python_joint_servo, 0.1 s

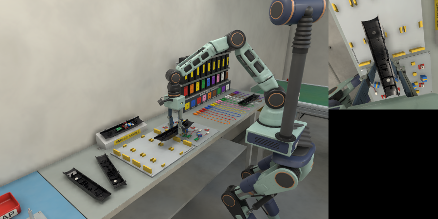R joints -24 34 30 92 -19 61 -29, 397 372 882, -1 -2 -100, 100 -2 -1, 48. Torso joints 255. Base. Camera -336 1256 1448, 63 -69 -37, -75 -66 -3
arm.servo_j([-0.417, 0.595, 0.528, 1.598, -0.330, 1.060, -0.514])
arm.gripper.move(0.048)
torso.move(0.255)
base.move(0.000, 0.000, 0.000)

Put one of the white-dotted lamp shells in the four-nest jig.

arm.servo_j([-0.531, 0.696, 0.515, 1.427, -0.355, 1.124, -0.451])
arm.gripper.move(0.038)
